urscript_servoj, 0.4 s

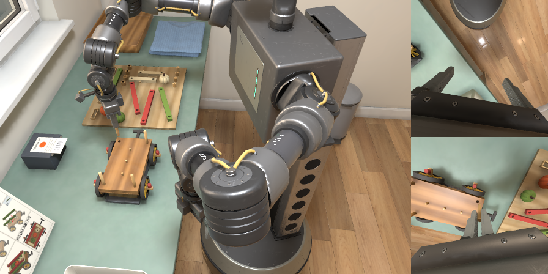R joints 102 16 -114 90 -70 12 -27, 556 -144 937, 0 0 -100, 20 -98 0, 9. L joints 114 45 -126 140 -65 -3 -157, 365 299 940, 0 0 -100, -41 91 0, 110. Torso joints 741. Base. Camera 451 776 1761, -17 -67 -72, -97 24 0
servoj([1.7855, 0.2751, -1.9844, 1.5733, -1.2194, 0.2060, -0.4787]) # right
rq_move(235) # right
servoj([1.9820, 0.7832, -2.1995, 2.4431, -1.1372, -0.0586, -2.7386]) # left
rq_move(0) # left
set_torso([0.741])
set_base([0.000, 0.000, 0.0000])

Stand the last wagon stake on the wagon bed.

servoj([1.7631, 0.2600, -1.9873, 1.5594, -1.2065, 0.1877, -0.4747]) # right
rq_move(255) # right
servoj([1.9814, 0.7867, -2.2002, 2.4419, -1.1367, -0.0587, -2.7431]) # left
set_base([0.000, 0.000, 0.0002])
